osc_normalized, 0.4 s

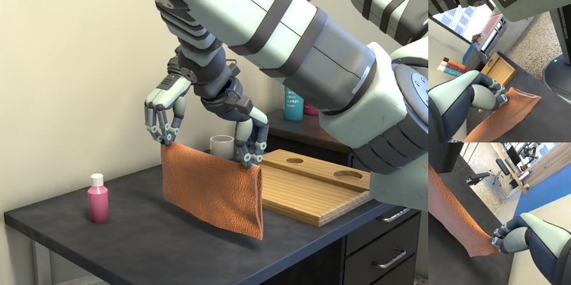R 526 21 150, 1 0 -100, 23 97 0, 0, tips 14 33 103, 18 43 106, 4 43 105, -10 38 103. L 337 60 150, 1 0 -100, 23 97 0, 0, tips 14 -34 103, 18 -46 106, 3 -41 105, -11 -38 103. Base. Camera -106 898 467, 50 -82 -29, -85 -52 0

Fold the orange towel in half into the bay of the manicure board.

[-0.079, -0.506, 0.074, 0.002, -0.003, 0.012, 1.00, 0.000, 0.000, 0.000, 0.000, 0.000, 0.000, 0.000, 0.000, 0.000, 0.000, 0.000, 0.000, -0.080, -0.504, 0.073, 0.008, 0.002, 0.014, 1.00, 0.005, -0.008, -0.008, -0.002, 0.011, -0.002, 0.000, 0.000, 0.000, 0.000, 0.000, 0.000, 0.000, 0.000, 0.000]
